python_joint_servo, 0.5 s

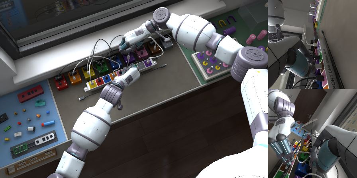R joints 74 32 -78 60 140 -60 -89, 771 -58 146, 0 47 -88, 1 88 47, 0, tips 23 49 134, 28 64 136, 9 56 78. L joints 42 30 -57 97 35 -25 -42, 715 -47 69, 75 -11 -65, -5 97 -22, 0, tips 18 -48 152, 24 -68 156, 9 -56 79. Torso joints 557. Base. Camera 148 151 1299, 34 -14 -93, -39 -92 0
right.servo_j([1.286, 0.560, -1.353, 1.056, 2.443, -1.039, -1.560])
right.gripper.move(0.000)
right.move_thumb(0.023, 0.049, 0.134)
right.move_index(0.028, 0.064, 0.136)
right.move_middle(0.009, 0.056, 0.078)
left.servo_j([0.738, 0.521, -0.991, 1.685, 0.604, -0.431, -0.742])
left.gripper.move(0.000)
left.move_thumb(0.018, -0.048, 0.152)
left.move_index(0.024, -0.068, 0.156)
left.move_middle(0.009, -0.056, 0.079)
torso.move(0.557)
base.move(0.000, 0.000, 0.000)

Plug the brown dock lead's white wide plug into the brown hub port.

right.servo_j([1.295, 0.556, -1.350, 1.046, 2.442, -1.045, -1.559])
right.move_thumb(0.025, 0.061, 0.127)
right.move_index(0.031, 0.053, 0.129)
right.move_middle(0.009, 0.056, 0.079)
left.servo_j([0.744, 0.521, -0.998, 1.669, 0.611, -0.429, -0.747])
left.move_thumb(0.022, -0.053, 0.151)
left.move_index(0.026, -0.056, 0.152)
torso.move(0.556)
